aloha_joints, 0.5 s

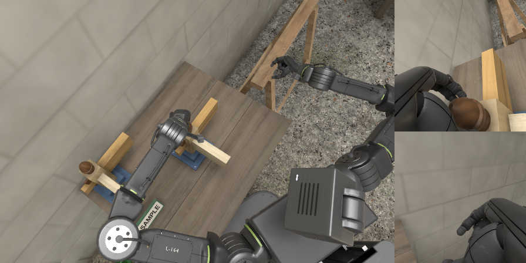R joints 31 80 -28 128 46 -53 95, 522 -290 237, 42 49 -77, 85 -51 14, 23, tips 12 15 104, 13 64 105, 6 37 62, -8 33 55, -18 33 50. L joints 127 48 -118 116 93 -48 33, 496 118 270, 0 0 -100, -81 59 0, 41, tips 13 -13 104, 20 -66 105, 5 -66 106, -8 -34 55, -18 -32 50. Torso joints 677. Base. Camera 142 232 1147, 33 -15 -93, -53 -85 -6
[2.219, 0.845, -2.058, 2.028, 1.624, -0.843, 0.568, 0.51, 0.013, -0.013, 0.104, 0.020, -0.066, 0.105, 0.005, -0.066, 0.106, -0.008, -0.034, 0.055, -0.018, -0.032, 0.050, 0.546, 1.388, -0.486, 2.229, 0.803, -0.933, 1.661, 0.28, 0.012, 0.015, 0.104, 0.013, 0.064, 0.105, 0.006, 0.037, 0.062, -0.008, 0.033, 0.055, -0.018, 0.033, 0.050, 0.677, 0.000, 0.000, 0.000]

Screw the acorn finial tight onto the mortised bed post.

[2.364, 0.488, -2.177, 2.030, 1.480, -1.300, 1.877, 0.51, 0.013, -0.013, 0.104, 0.020, -0.066, 0.105, 0.005, -0.066, 0.106, -0.008, -0.034, 0.055, -0.017, -0.032, 0.050, 0.546, 1.388, -0.486, 2.228, 0.804, -0.933, 1.661, 0.29, 0.012, 0.015, 0.105, 0.013, 0.064, 0.105, 0.006, 0.037, 0.062, -0.008, 0.033, 0.055, -0.018, 0.033, 0.049, 0.677, 0.000, 0.000, 0.000]
